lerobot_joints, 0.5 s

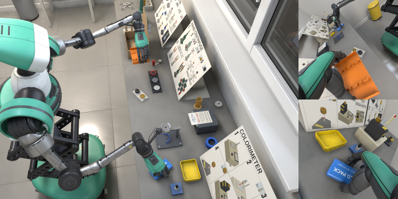R joints 28 28 -17 97 -3 -89 78, 570 -327 776, 16 7 -99, 50 -87 2, 56, tips 15 11 124, 24 82 126, 6 81 126, -10 40 66, -21 39 60. L joints 64 42 -23 63 85 -106 -79, 556 341 926, 1 -1 -100, -2 100 -1, 96, tips 16 28 113, 21 -112 120, 4 -112 123, -12 -112 119, -28 -104 103. Torso joints 220. Base. Camera 450 -800 1933, 9 61 -78, 99 -15 -1
{"right_j1.pos": 27.5, "right_j2.pos": 27.6, "right_j3.pos": -17.0, "right_j4.pos": 97.1, "right_j5.pos": -2.9, "right_j6.pos": -88.8, "right_j7.pos": 77.6, "right_grip.pos": 58, "right_thumb_x.pos": 15.1, "right_thumb_y.pos": 11.4, "right_thumb_z.pos": 124.3, "right_index_x.pos": 23.8, "right_index_y.pos": 82.4, "right_index_z.pos": 125.6, "right_middle_x.pos": 6.4, "right_middle_y.pos": 81.4, "right_middle_z.pos": 125.6, "right_ring_x.pos": -9.7, "right_ring_y.pos": 40.2, "right_ring_z.pos": 66.1, "right_little_x.pos": -20.9, "right_little_y.pos": 39.4, "right_little_z.pos": 59.9, "left_j1.pos": 63.6, "left_j2.pos": 42.1, "left_j3.pos": -22.9, "left_j4.pos": 62.7, "left_j5.pos": 84.9, "left_j6.pos": -106.3, "left_j7.pos": -79.3, "left_grip.pos": 100, "left_thumb_x.pos": 15.7, "left_thumb_y.pos": 28.3, "left_thumb_z.pos": 113.5, "left_index_x.pos": 21.5, "left_index_y.pos": -112.4, "left_index_z.pos": 120.4, "left_middle_x.pos": 4.5, "left_middle_y.pos": -111.8, "left_middle_z.pos": 122.7, "left_ring_x.pos": -11.9, "left_ring_y.pos": -111.5, "left_ring_z.pos": 119.5, "left_little_x.pos": -27.8, "left_little_y.pos": -103.8, "left_little_z.pos": 102.5, "t1.pos": 219.7, "forward.pos": 0.0, "left.pos": 0.0, "turn_left.pos": 0.0}

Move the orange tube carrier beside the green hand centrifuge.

{"right_j1.pos": 28.4, "right_j2.pos": 27.7, "right_j3.pos": -16.2, "right_j4.pos": 98.8, "right_j5.pos": -2.0, "right_j6.pos": -91.4, "right_j7.pos": 76.4, "right_grip.pos": 38, "right_thumb_x.pos": 16.2, "right_thumb_y.pos": 29.9, "right_thumb_z.pos": 122.3, "right_index_x.pos": 23.4, "right_index_y.pos": 71.1, "right_index_z.pos": 124.6, "right_middle_x.pos": 6.4, "right_middle_y.pos": 69.3, "right_middle_z.pos": 123.2, "right_ring_x.pos": -9.7, "right_ring_y.pos": 40.1, "right_ring_z.pos": 60.7, "right_little_x.pos": -20.1, "right_little_y.pos": 39.5, "right_little_z.pos": 55.6, "left_j1.pos": 63.6, "left_j2.pos": 42.1, "left_j3.pos": -22.9, "left_j4.pos": 62.8, "left_j5.pos": 85.0, "left_j6.pos": -106.4, "left_j7.pos": -79.2, "left_grip.pos": 100, "left_thumb_x.pos": 12.6, "left_thumb_y.pos": 25.3, "left_thumb_z.pos": 114.6, "left_index_x.pos": 21.2, "left_index_y.pos": -100.4, "left_index_z.pos": 124.3, "left_middle_x.pos": 4.8, "left_middle_y.pos": -104.3, "left_middle_z.pos": 123.9, "left_ring_x.pos": -11.5, "left_ring_y.pos": -104.7, "left_ring_z.pos": 121.4, "left_little_x.pos": -28.0, "left_little_y.pos": -104.3, "left_little_z.pos": 101.9, "t1.pos": 219.6, "forward.pos": 0.0, "left.pos": 0.0, "turn_left.pos": 0.0}
